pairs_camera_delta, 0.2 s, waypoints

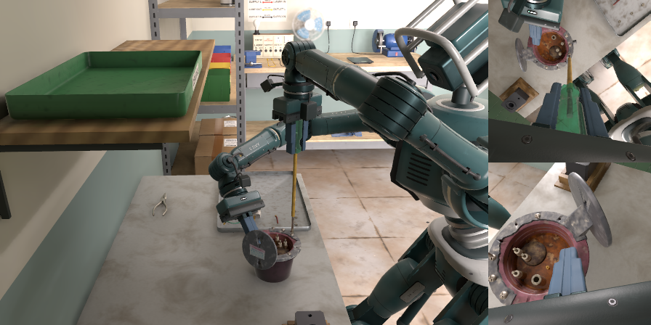R 30 193 1083, 40 87 -28, -77 16 -61, 0. L 120 -37 1030, 1 92 40, 79 -25 56, 23. Base. Camera 703, -1 -92 -39

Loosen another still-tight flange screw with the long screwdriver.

R: position x=+0 y=+5 z=+3 rotation rx=+1.3 ry=+0.2 rz=+0.0 | L: position x=-1 y=+6 z=+2 rotation rx=+0.0 ry=-2.8 rz=-1.1 grip=-23
